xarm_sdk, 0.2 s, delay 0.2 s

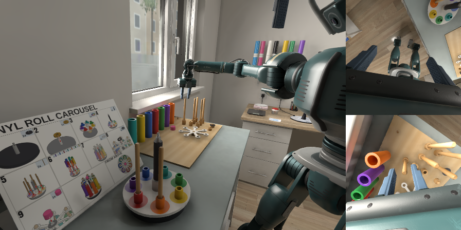R 242 -747 201, -1 -20 -98, -100 5 0, 34. L 400 115 503, 0 0 -100, 0 -100 0, 110. Base. Camera 699 343 426, -31 -91 -29, -95 32 4
right.set_servo_cartesian([241.7, -746.8, 200.7, 179.7, -11.7, -92.5])
right.set_gripper_position(261)
left.set_servo_cartesian([400.5, 114.7, 502.8, 180.0, 0.0, 0.1])
left.set_gripper_position(850)
base.move(0.0, 0.0, 0.0)

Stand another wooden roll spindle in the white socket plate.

right.set_servo_cartesian([241.2, -746.1, 161.0, 179.8, -11.7, -92.6])
left.set_servo_cartesian([400.6, 114.5, 502.7, 180.0, 0.0, 0.1])
base.move(-0.1, 0.1, 0.0)
